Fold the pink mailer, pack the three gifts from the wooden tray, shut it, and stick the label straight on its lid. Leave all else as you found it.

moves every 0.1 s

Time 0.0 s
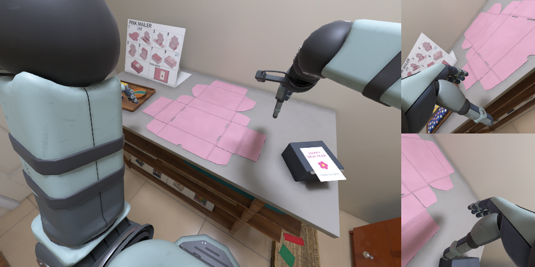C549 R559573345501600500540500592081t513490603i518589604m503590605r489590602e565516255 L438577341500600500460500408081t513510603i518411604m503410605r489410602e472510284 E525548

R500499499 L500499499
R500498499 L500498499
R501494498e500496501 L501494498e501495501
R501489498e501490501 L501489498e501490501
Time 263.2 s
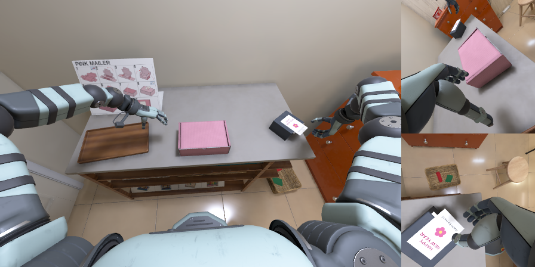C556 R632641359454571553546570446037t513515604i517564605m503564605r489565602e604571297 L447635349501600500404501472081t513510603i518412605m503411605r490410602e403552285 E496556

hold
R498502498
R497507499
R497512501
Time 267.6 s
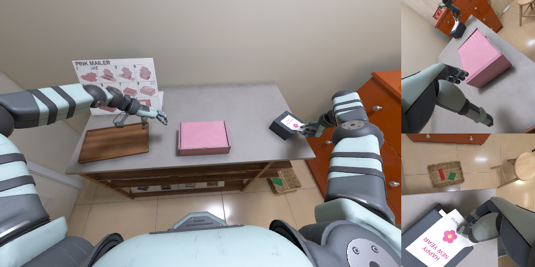C556 R629654365453570554546571447000t512530604i516539604m503540604r489538602e598581302 L447635349501600500404501472081t513510603i518412605m503411605r490410602e404552285 E496556

hold
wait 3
R499497497i500495498m501498499
R498494498
R497488499
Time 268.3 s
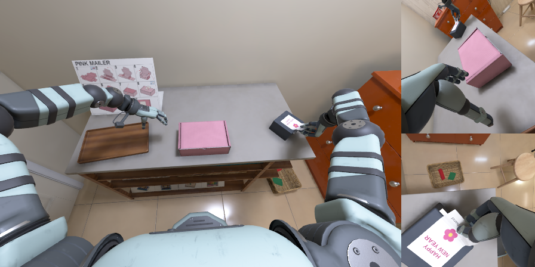C556 R628653365453571553546571447000t513531604i517539604m504540604r489538602e598580302 L447635349501600500404501472081t513510603i518412605m503411605r490410602e403552285 E496556

R497482500
R495479502
R494479503
R492480505m500497498
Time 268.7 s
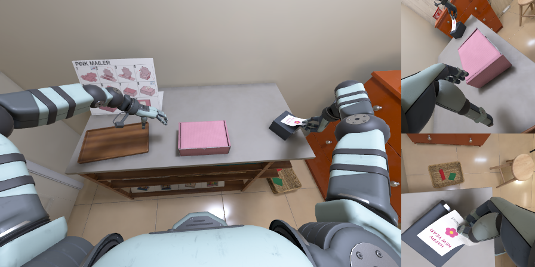C556 R627645367454571554546571447000t513531604i517539604m504540604r489538602e597576303 L447635349501600500404501472081t513510603i518412605m503411605r490410602e403552285 E496556

R492481506
R492481506
R491481506
R491482506
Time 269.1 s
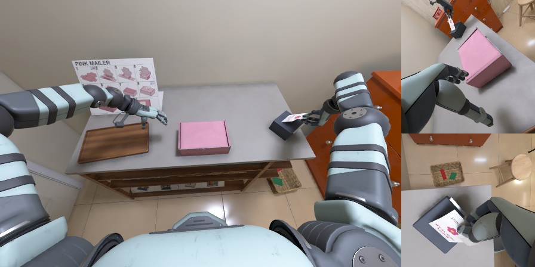C556 R624638370454571554546571447000t513531604i517539604m504540604r489538602e594572305 L447635349501600500404501472081t513510603i518412605m503411605r490410602e403552285 E496556

R491482507
R491482507
R491483507
R492482506500500500500
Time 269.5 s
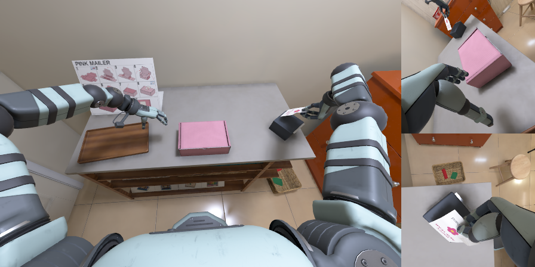C556 R621631374454571554546571447000t513531604i517539604m504540604r489538602e591569306 L447635349501600500404501472081t513510603i518412605m503411605r490410602e403552285 E496556

R493481504
R495481502
R496484501i500495498m500496498
R497488499
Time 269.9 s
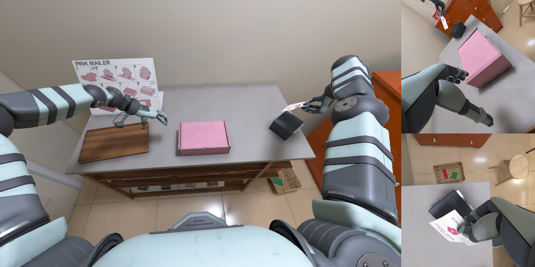C556 R619624375454571553546571447000t513531604i517539604m504540604r489538602e589566307 L447635349501600500404501472081t513510603i518412605m503411605r490410602e403552285 E496556

R498492499
R499496498
hold
hold
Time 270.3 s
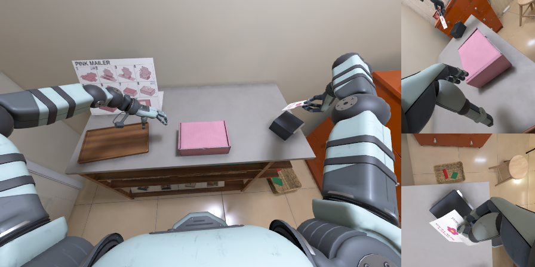C556 R619623376454571553546571447000t513531604i517539604m504540604r489538602e588565307 L447635349501600500404501472081t513510603i518412605m503411605r490410602e403552285 E496556

hold
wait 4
R499499497 B498500495
B493499481
B487499462
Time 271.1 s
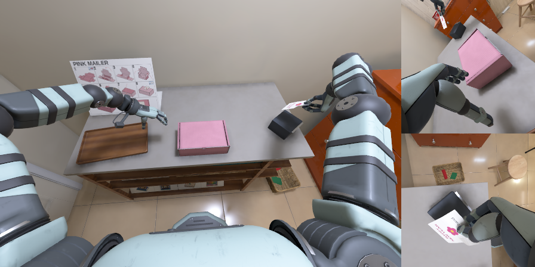C556 R619623375454571553546571446000t513531604i517539604m504540604r489538602e589565306 L447635349501600500404501472081t513510603i518412605m503411605r490410602e404551284 E496556

Rt501512496i500496499m500495497 B483499450
B482499449
B486499460
B493500479
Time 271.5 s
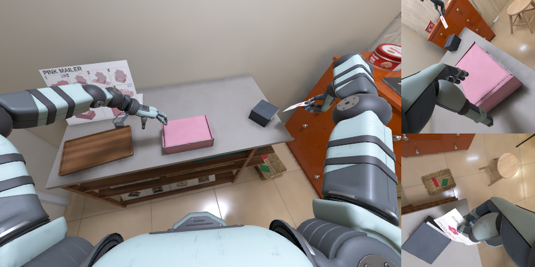C556 R619623376453570554546571447000t513531604i518540605m504540604r489538602e588565308 L446634349501600501404501472081t513510603i518412605m503411605r490410602e402551286 E496556

hold
hold
hold
hold
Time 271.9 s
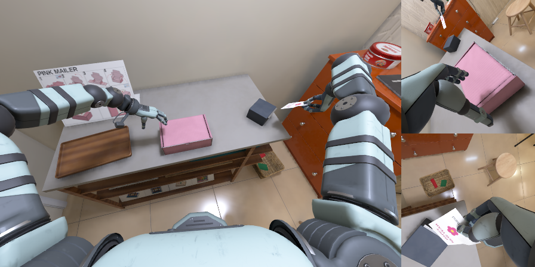C556 R619623375454571553547570446000t513531604i518540605m504540604r489538602e589565306 L447635349501600500404501472081t513510603i518412605m503411605r490410602e404552284 E496556

hold
hold
hold
hold
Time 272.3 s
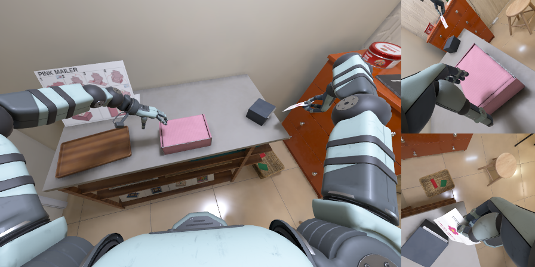C556 R619623376454570554546571447000t513531604i518540605m504540604r489538602e588565308 L447635349501600500404501472081t513510603i518412605m503411605r490410602e403552285 E496556

hold
hold
R495499497 L493501497500498500500
R491499496500501500500 L484503497500496500500
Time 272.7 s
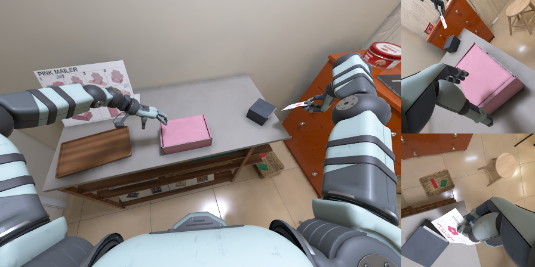C556 R619623375454571553546571447000t513531604i518540605m504540604r489538602e589565307 L447635349501600500404501472081t513510603i518412605m503411605r490410602e403552284 E496556

R482500496500502500500e501491498 L470507496500494500500
R474501495500503500500e509485492 L460509496501492500500
R464500493500503500500e519481484 L456511495501491500500
R458499492500503500500e524482479 L461509495500491499500
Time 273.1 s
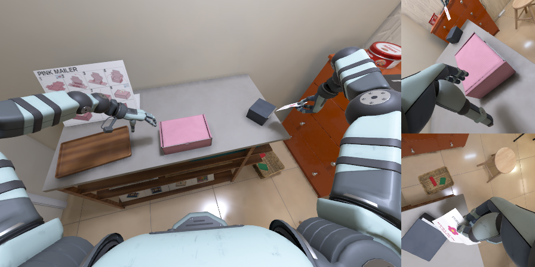C556 R609623374455571555544571445000t513531604i518540605m504540604r489538602e593559303 L432638347501600501408502461081t513510603i518412605m503411605r490410602e397554279 E496556

R454499493501503500500e519485482 L472507495500494500500
R453501493500504500500e509489489 L482504497500496500500
R453501494500504500500 L492502499
R454502494500504500500 L497501499
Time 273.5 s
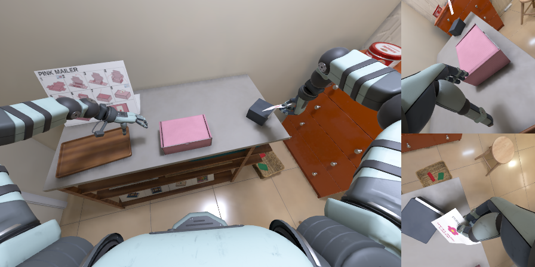C556 R591624372459571558541571443000t513531604i518540605m504540604r489538602e600554298 L424641346502600501411502455081t513510603i518412605m503411605r490410602e393556277 E496556

R454502494500504500500
R455502493500504501500
R454501493500504501500
R455501493500504501500
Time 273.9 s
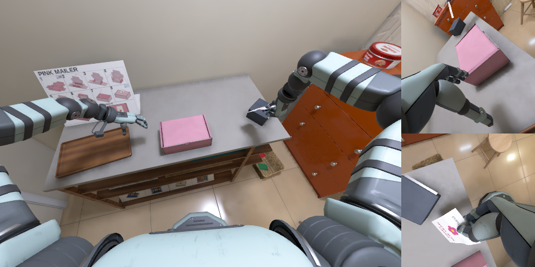C556 R572625369462570560538571440000t513531604i518540605m504540604r489538602e598553298 L424641346502600501411502455081t513510603i518412605m503411605r490410602e393556277 E496556

R455501494500504500500
R456501494500504500500
R455501494499504500500
R455501494499504501500
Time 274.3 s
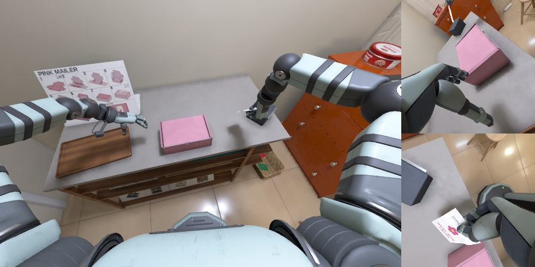C556 R554625367466571562534571438000t513531604i518540605m504540604r489538602e591552303 L424641346502600501411502455081t513510603i518412605m503411605r490410602e394556277 E496556

R455501493500503501500
R456501493500503500500
R455502493500504500500e468495513
R455501494500504500500
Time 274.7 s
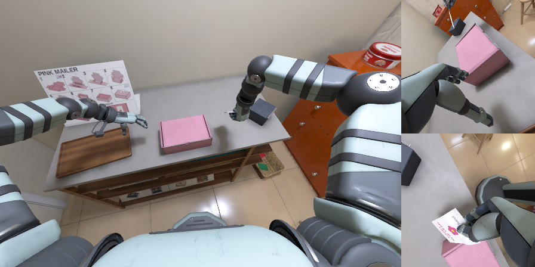C556 R535626364469571564531571436000t513531604i518540605m504540604r489538602e580551308 L424641346502600501411502455081t513510603i518412605m503411605r490410602e394556276 E496556

R456501494500504500500
R456501494500504500500
R456501494500504500500
R456501494500504501500
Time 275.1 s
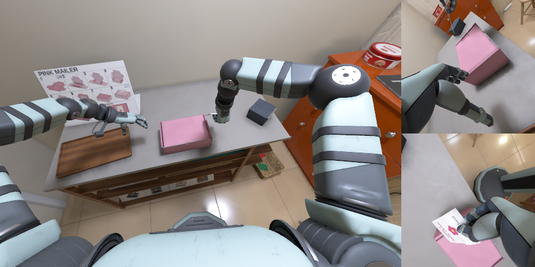C556 R517627361474571565527570434000t513531604i518540605m504540604r489538602e566551311 L424641346502600501411502455081t513510603i518412605m503411605r490410602e394556277 E496556

R456501494500504501500
R456501494501504500500
R457501494501504500500
R457501494500504500500
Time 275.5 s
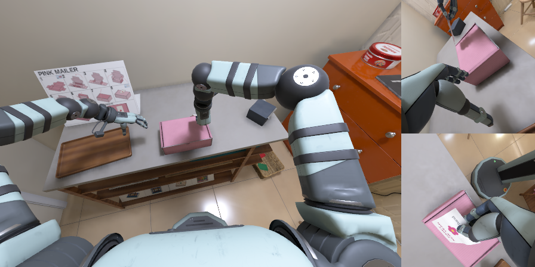C556 R498628359477571567523571433000t513531604i518540605m504540604r489538602e549552312 L424641346502600501411502455081t513510603i518412605m503411605r490410602e394556276 E496556

R460501494500504500500
R463501495500503500500
R470501495500503501500
R477500496
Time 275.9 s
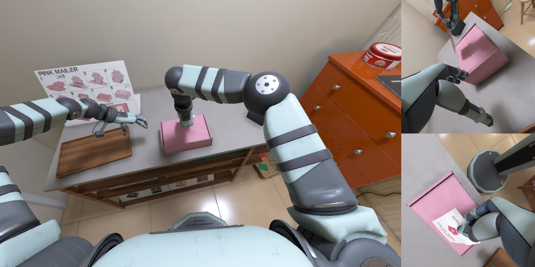C556 R484628357481571568520570432000t513531604i518540605m504540604r489538602e533555310 L424641346502600501411502455081t513510603i518412605m503411605r490410602e394556277 E496556

R485500497501501500500
R491500498501501500500
hold
R500499499
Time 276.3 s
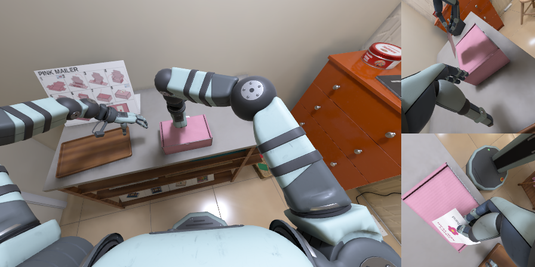C556 R478629356482571568518571432000t513531604i518540605m504540604r489538602e528556308 L424641346502600501411502455081t513510603i518412605m503411605r490410602e394556277 E496556

hold
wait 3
R502499499
R504499499
hold
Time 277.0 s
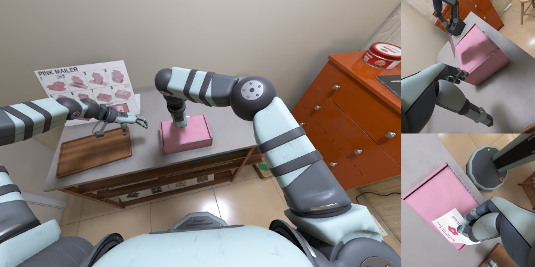C556 R478628356482571569518571432000t513531604i518540605m504540604r489538602e528556308 L424641346502600501411502455081t513510603i518412605m503411605r490410602e394556277 E496556

hold
hold
hold
R503502499t500510497i499494498
R504504499
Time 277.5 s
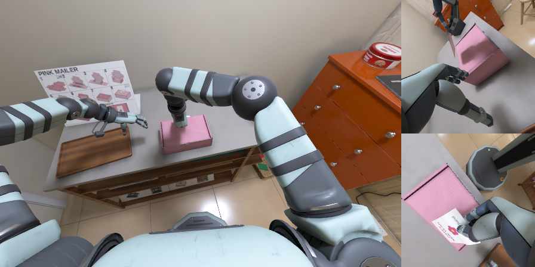C556 R479629357482570569518571432000t513531604i518540605m504540604r489538602e529556308 L424641346502600501411502455081t513510603i518412605m503411605r490410602e394556277 E496556

R507508499500499500500
R509511499500498500500
R510513500500498500500t500512496m500497498
R509514499500498500500 L502499499
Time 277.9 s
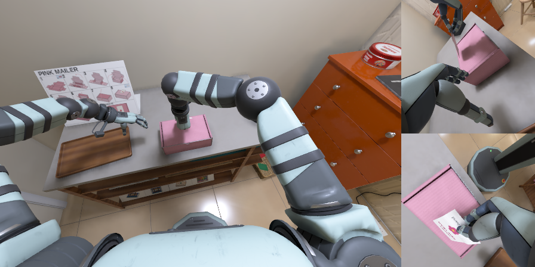C556 R481633357480571568520571432000t513531604i517539605m504539603r489538602e532558310 L424641346502600501411502455081t513510603i518412605m503411605r490410602e394556277 E496556

R506514496 L506500500
R504514493 L511500502
R503514491 L520502504
R504513490 L528504506
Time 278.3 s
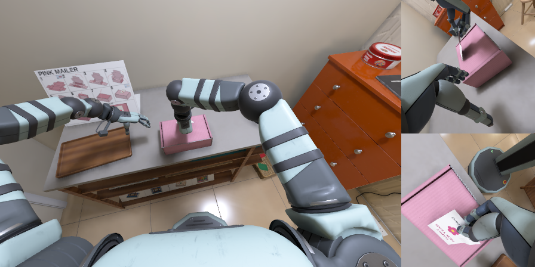C556 R483638356480571568521571432000t513531604i517539605m504539604r489538602e534561311 L427642347502600501411502455081t513510603i518412605m503411605r490410602e396556279 E496556

R504513490 L534505507
R503513491 L535504508
R502514491 L535505507
R502514492 L535504507
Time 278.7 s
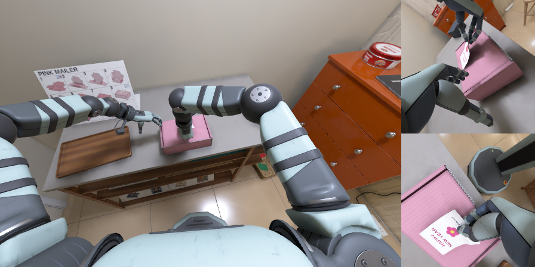C556 R483645352480570568521571433000t513531604i517539605m504539604r489538602e535563312 L441644352501600501411502455081t513510603i518412605m503411605r490410602e402557285 E496556

R502514493 L535504507
R502512496 L535504508
R502508497 L534506507e518512515
R502505498 L533507507e518513514
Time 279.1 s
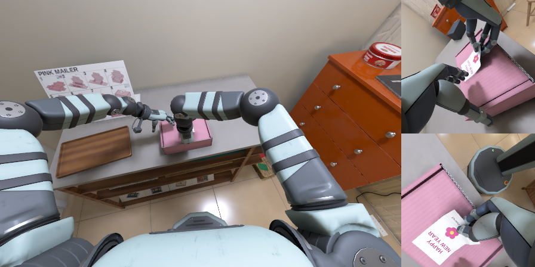C556 R484650350480571568521571433000t513531604i517539605m504539604r489538602e536567313 L453646355501600501411502455081t513510603i518412605m503411605r490410602e409560291 E496556

L529510505
L524512504
L516511502
L510508501
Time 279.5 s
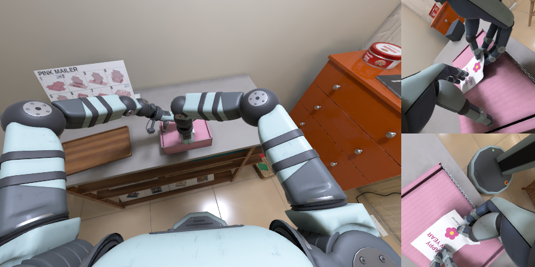C556 R484651350480571568521571433000t513531604i517539605m504539604r489538602e536567313 L464651358501600501411501455081t513510603i518412605m503411605r490410602e415564296 E496556

hold
L502501499
hold
hold
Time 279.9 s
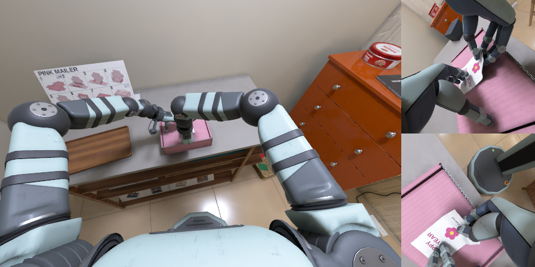C556 R484651350480571568521571433000t513531604i517539605m504540604r489538602e536567313 L466652358501600501411502455081t513510603i518412605m503411605r490410602e416565296 E496556

hold
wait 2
L502498499
hold
hold
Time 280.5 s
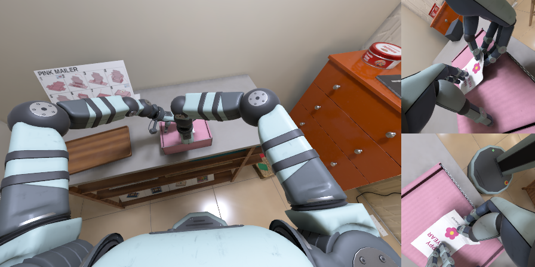C556 R484651350480571568521571433000t513531604i517539605m504540604r489538602e536567313 L466652359501600501411502455081t513510603i518412605m503411605r490410602e416564296 E496556

hold
L501501499
L501504499
L501506498
L501506499
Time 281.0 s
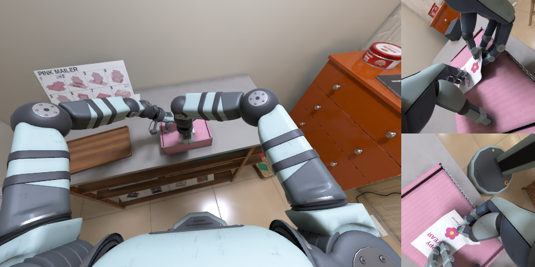C556 R484651350480571568521571433000t512531604i517539605m504540604r489538602e536567313 L466653359501600501411502455081t513510603i518412605m503411605r490410602e416565297 E496556

L501507499
L500508498
R501500499 L500508498
hold
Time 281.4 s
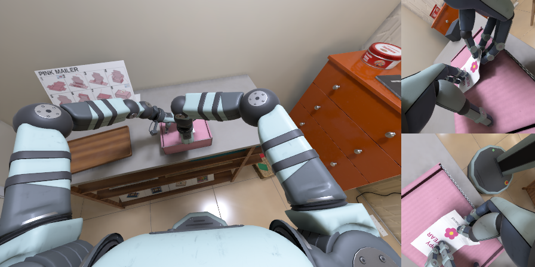C556 R484651351480570568521571433000t512531604i517539604m504540604r489538602e536567314 L466654359503600503411504455081t513511603i518412605m504411605r490410602e416567298 E496556

Lm499499501
L500508498
hold
Lm499498501
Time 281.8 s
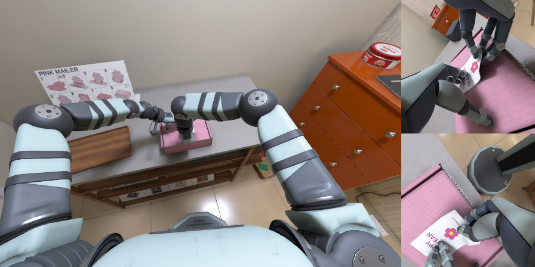C556 R484651351480570568521571433000t512531604i517539604m504540604r489538602e535567314 L466654360503600503411504455081t513511603i518412605m504411605r490410602e416567298 E496556

hold
Lm498497501
Lt500498501
Rt501506498i500498499m500498499
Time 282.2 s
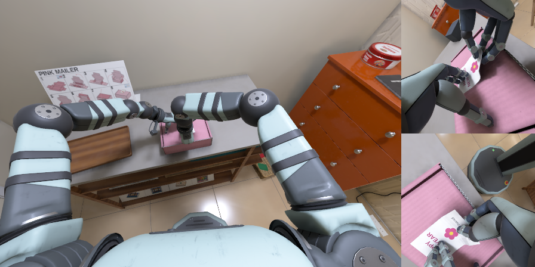C556 R484651351480570568521571433000t512531604i517539604m504540604r489538602e535567314 L466654360503600503411504455081t513511603i518412605m504411605r490410602e416567298 E496556

Rt500501500i500501500m500499500
R501498500t500499500m500501500r500501500
R501497500 Lm498496501
R501497500t500500499i500502501m500502500r500502500
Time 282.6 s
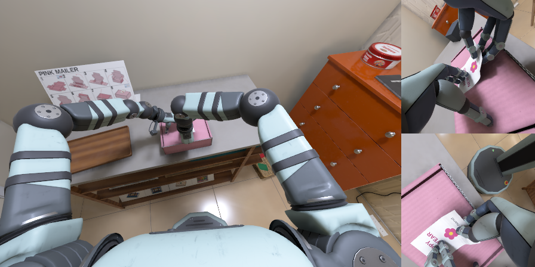C556 R484650351480570568521571433000t512528605i517539604m504540604r489538602e535567314 L466654360503600503411504455081t513511603i518412605m504411605r490410602e416567298 E496556

R501498500t500500499i500503501m500502500r500502500
R501498500t500496499i500509501m500506500r500506500 Lm498496500
R501497500t500492500i500517500m500511501r499511500
Rt500489500i500522498m500513501r500519501
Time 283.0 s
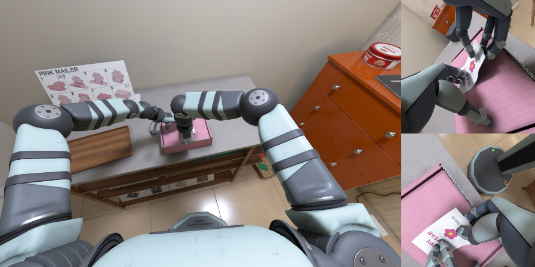C556 R484649351480570568521571433008t512525604i517545605m504546604r489544602e536566314 L466654360503600503411504455081t513511603i518412605m503410605r490410602e416567298 E496556

R502498498i500523497m500512501r500514500 L500507498
R503497495t500496500i500514498m499510500r501509500
R503497491t500500501i500501501m499508499r501503500
R504498486499500500500t500502500i500494502m499507499 Lm499499501
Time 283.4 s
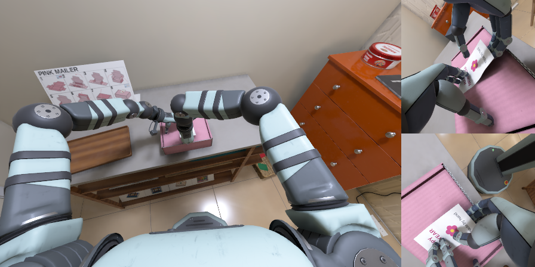C556 R484648350480570568520571433031t512518604i517565603m503558605r489558602e536565313 L466654359503600502411504455081t514511603i518412605m503406605r490410602e416566297 E496556

R505498482t500502500m500504499r500501500 Lm499502501
R506497482m500499501 L500507498t499497501m499504501
R505497482m500497500 L500508498m500505501
R505497484 Lt499497501m500506501
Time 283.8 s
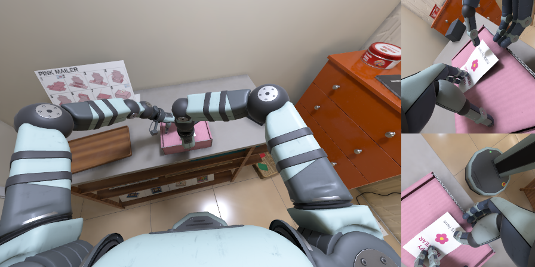C556 R486647343480571568521571433028t513520604i517559605m503561605r489559602e540564314 L466654360503600503411503455081t513511603i518412605m502406605r490410602e416567298 E496556

R504497488m500498500 Lm500506502
R503497492 Lm500507502
Lm500508502
L498509498t499496501m501509502
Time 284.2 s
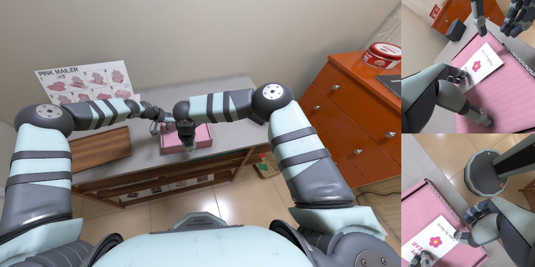C556 R487646340480571568521571433027t513520604i517559605m503559605r489559602e541563315 L466654360503600503411503455081t513512603i518412605m502406604r490410602e416567298 E496556

hold
Lm501510502
Lt498495502m501511502
Lt498494502
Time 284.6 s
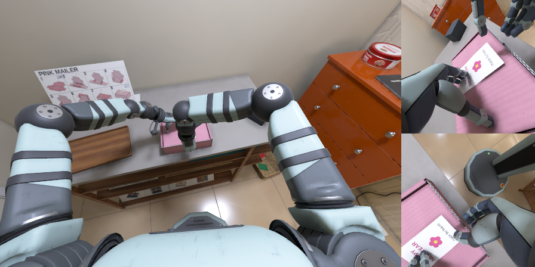C556 R487647340480571568521571432027t513520604i517559605m503559605r489559602e541563315 L466654360503600503411504455081t513513603i518412605m503407604r490410602e416567298 E496556

R499501501 Lm501512502
hold
Lt497493502m500513503
hold
Lm500514503
R501500500 Lt497492502m501514502
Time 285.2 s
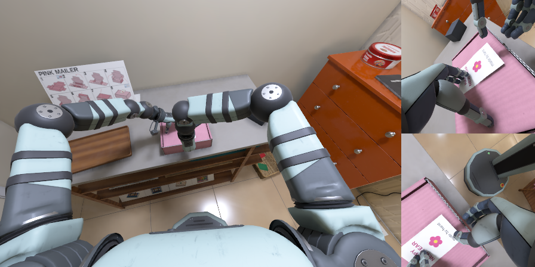C556 R486647340480571568521571432027t513520604i517559605m503559605r489559602e541564315 L466654360503600503411504455081t513512603i518412605m503407605r490410602e416567298 E496556

R505500502500499500500 Lm501515502
R510500504500497500500
R519498508500495500500 Lm501515502
R527498511500493500500 L498509497t498492502m501516502
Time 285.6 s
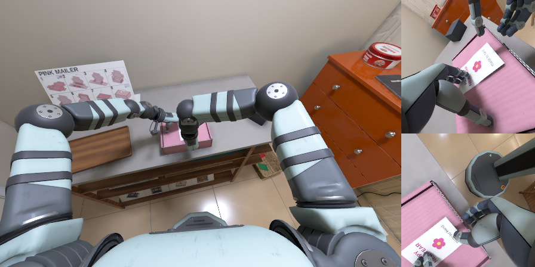C556 R490647342477571567523571433027t512520604i517559605m503559605r489559602e545563315 L466654360503600503411504455081t512511603i518412605m503408605r490410602e416567298 E496556

R533498513500492500500
R534498514500492500500
R528501516500493500500
R520506517500494500500m500499500r500498500
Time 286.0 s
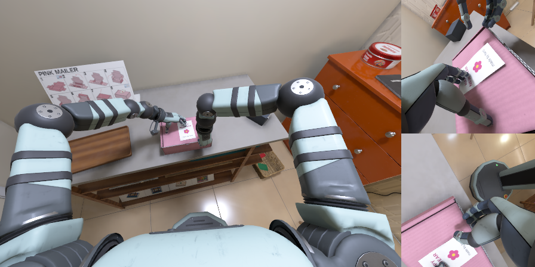C556 R502646348470571564530571436027t513520604i517559605m503559605r489559602e557561315 L466654360503600503411504455081t512510603i518412605m503410605r490410602e416567298 E496556

R510508515m501500500
R503507510t501507499i500497500m500498500 Lm501515503
R499504504t500501500i501501500m500499500 Lt499493502
Rt500501500i501498500
